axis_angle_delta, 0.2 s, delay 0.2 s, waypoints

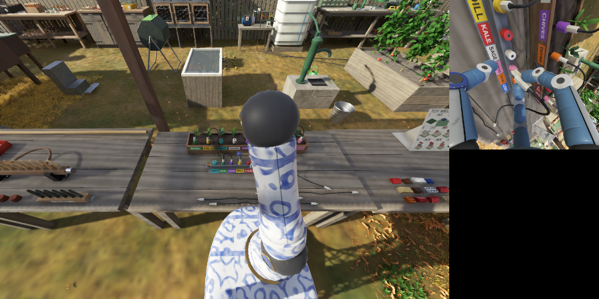R 499 -35 170, 55 -21 -81, 62 -54 56, 35, tips 0 -53 147, 12 -3 142, -11 -4 140. Base. Head 0 51. Camera 15 151 825, 63 0 -78, 0 -100 0

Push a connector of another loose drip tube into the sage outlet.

position: 3.9 -2.0 -5.8; rotation: -0.77 -0.47 0.44 20.2; gripper: 3.4; thumb: 0.0 0.0 0.0; index: -2.3 -0.3 -1.4; middle: 2.1 -0.1 -1.3
base: 0.0 0.0 0.0
head: 0.1 0.0
